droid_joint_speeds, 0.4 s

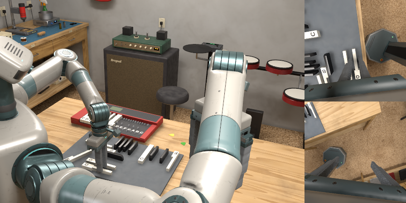R joints 165 72 -128 110 -58 115 -142, 387 -480 1272, 0 0 -100, 0 -100 0, 128. L joints 98 33 -113 133 -98 72 38, 423 128 897, 0 0 -100, -88 -48 0, 24. Torso joints 709. Base. Camera -162 -900 1776, 57 69 -44, 78 -63 2

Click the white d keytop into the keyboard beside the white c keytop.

[0.00, 0.00, 0.00, 0.00, 0.00, 0.00, 0.00, 0.00, -0.03, 0.00, -0.01, -0.01, -0.04, 0.00, 0.01, 0.81, 0.000, 0.000, 0.000, 0.000]
